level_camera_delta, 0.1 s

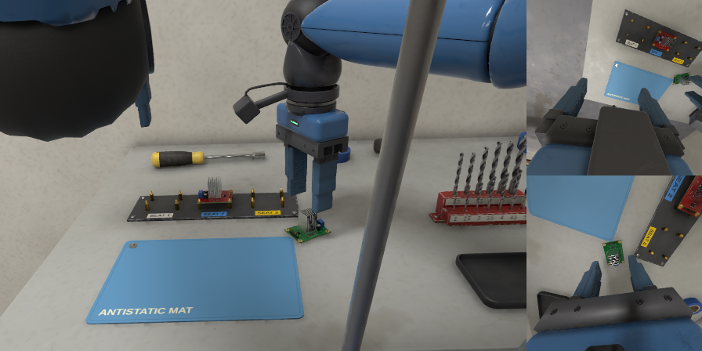R 58 266 513, 0 100 0, -51 0 86, 50. L -203 143 491, 0 100 0, 99 0 13, 94. Camera 1150, -1 42 91, 100 2 0

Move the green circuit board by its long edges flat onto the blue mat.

R499519499500500500500 L500500500
